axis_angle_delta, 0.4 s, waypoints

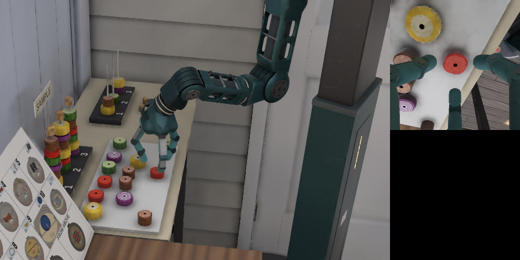R 271 275 59, 0 0 -100, -96 -28 0, 55, tips 0 -36 153, 31 18 152, -31 18 153. Base. Camera -451 1400 894, 42 -77 -48, -86 -51 6

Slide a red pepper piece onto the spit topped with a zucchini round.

position: 0.0 0.0 -3.4; rotation: -0.76 0.63 -0.17 0.1; gripper: 4.1; thumb: 0.0 0.8 0.0; index: -0.6 -0.3 0.0; middle: 0.7 -0.4 0.0
base: 0.0 0.0 0.0
